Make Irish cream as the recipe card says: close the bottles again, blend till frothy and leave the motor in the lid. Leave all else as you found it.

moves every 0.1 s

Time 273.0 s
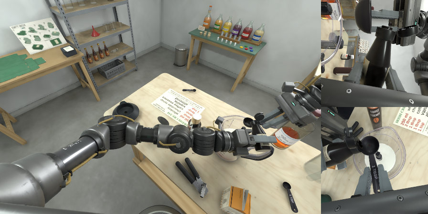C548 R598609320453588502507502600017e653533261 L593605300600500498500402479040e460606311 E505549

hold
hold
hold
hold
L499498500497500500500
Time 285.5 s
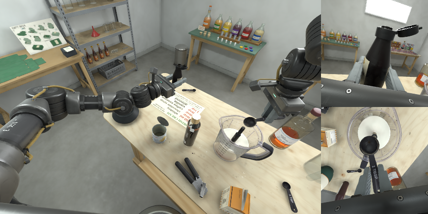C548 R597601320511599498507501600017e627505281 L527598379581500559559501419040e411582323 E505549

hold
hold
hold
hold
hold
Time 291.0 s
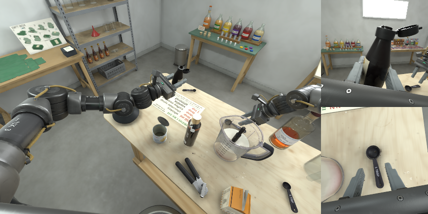C548 R612653358460588525555501584046e641560284 L528597378580498559559520421040e412582323 E505549

R486440502501502502500
R475442502502502502500e509469491
R462448502503502503500
R454454502503503503500
R448460501504504504500
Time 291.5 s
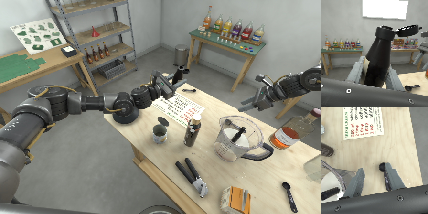C548 R598626359458586530558500581046e644547280 L528598379581498559558519421040e412582323 E505549

R445461500504504504500
R445463499505505505500
R446462498505505505500
R446461498506505506500e492486508
R447460498506505506500 L500499499
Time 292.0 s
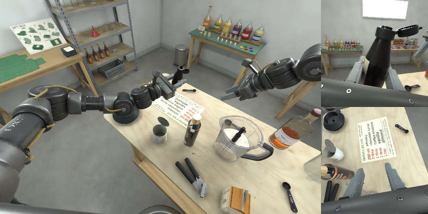C548 R571606359454579541565498576046e642541283 L528598379581498559558519421040e412582323 E505549

R448460497506506506500
R447457497507507507500
R449457497508508508500
R450456498509508508500
R455459499509509509500e477480517
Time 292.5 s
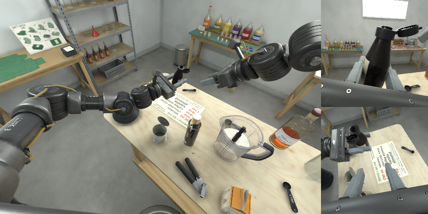C548 R545584357452567557575497566046e634533291 L528597378581498559558519421040e412582323 E505549

R459465502510509509500e476483517
R469484509508507507500e479495517 Le500497501
R479502516504504504500
R487512518501502502500
R491512515
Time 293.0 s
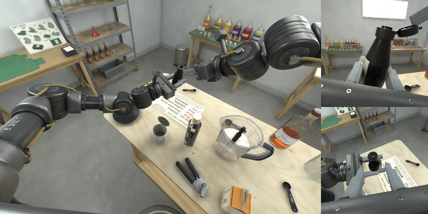C548 R530577362452556568581499558046e624531299 L528597378581498559558519421040e413581323 E505549

R494508510
R496504505
R497501502501500500500
R499500500
hold
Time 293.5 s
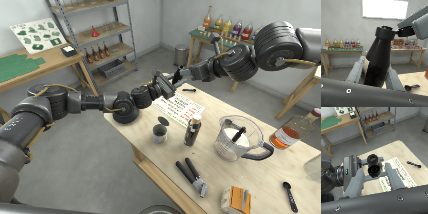C548 R528580366452555568581498558046e621533301 L528597378581498559558519421040e413581323 E505549

hold
hold
hold
hold
L498499500
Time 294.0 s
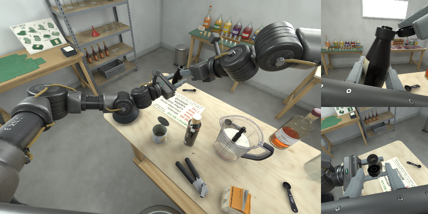C548 R528580365452555568581498558046e621533301 L528597378581498559558519421040e412581323 E505549

R500500500
L499500500
hold
hold
R500500499500500500497
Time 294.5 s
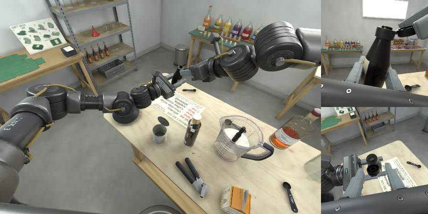C548 R528580365452555568581498558046e621533301 L527597378581498559558519421040e412581323 E505549

R500500499500500500496
R500500500
hold
hold
hold
